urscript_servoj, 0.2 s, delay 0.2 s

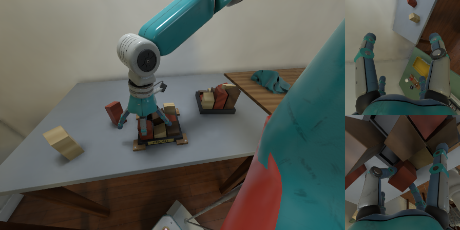R joints 67 49 -95 111 64 -60 -60, 378 -178 72, 7 8 -99, -80 59 -1, 36, tips 0 -24 122, 84 0 118, 0 25 122, -75 0 122. L joints -13 41 62 140 -74 94 -133, 264 404 393, 65 -55 -52, -75 -55 -36, 126, tips 0 73 123, 73 0 123, 0 -73 123, -73 0 123. Torso joints 517. Base. Head -46 43. Camera 134 -59 356, 51 -52 -68, -72 -70 0
servoj([1.1673, 0.8489, -1.6528, 1.9336, 1.1101, -1.0403, -1.0526]) # right
rq_move(183) # right
set_thumb([0.000, -0.024, 0.122]) # right
set_index([0.084, 0.000, 0.118]) # right
set_middle([0.000, 0.025, 0.122]) # right
set_ring([-0.075, 0.000, 0.122]) # right
servoj([-0.2304, 0.7183, 1.0744, 2.4360, -1.2865, 1.6493, -2.3188]) # left
rq_move(0) # left
set_thumb([0.000, 0.073, 0.123]) # left
set_index([0.073, 0.000, 0.123]) # left
set_middle([0.000, -0.073, 0.123]) # left
set_ring([-0.073, 0.000, 0.123]) # left
set_torso([0.517])
set_base([0.000, 0.000, 0.0000])
set_head([-0.7991, 0.7492])

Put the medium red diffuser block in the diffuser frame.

servoj([1.1637, 0.8480, -1.6542, 1.9328, 1.1043, -1.0385, -1.0510]) # right
rq_move(180) # right
set_thumb([0.000, -0.026, 0.123]) # right
set_index([0.085, 0.000, 0.118]) # right
set_middle([0.000, 0.027, 0.122]) # right
set_base([0.000, 0.000, 0.0004])
